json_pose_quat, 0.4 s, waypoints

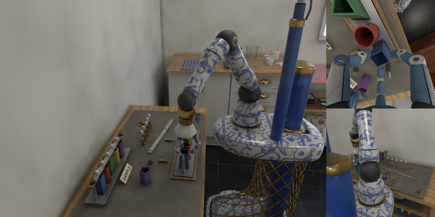R 360 322 996, 3 -6 -100, -50 87 -6, 49, tips 0 -33 146, 28 16 146, -29 17 146. Base. Camera 271 1263 1681, 17 -88 -45, -98 -17 -4
{"arm": {"position": [0.360, 0.322, 0.996], "rotation": [0.009, -0.257, 0.966, -0.031], "gripper": 0.049, "thumb": [0.000, -0.033, 0.146], "index": [0.028, 0.016, 0.146], "middle": [-0.029, 0.017, 0.146]}, "base": [0.000, 0.000, 0.000]}

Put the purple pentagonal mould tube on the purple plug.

{"arm": {"position": [0.415, 0.360, 1.024], "rotation": [0.003, -0.335, 0.942, -0.024], "gripper": 0.057, "thumb": [0.000, -0.037, 0.146], "index": [0.032, 0.018, 0.146], "middle": [-0.032, 0.018, 0.146]}}
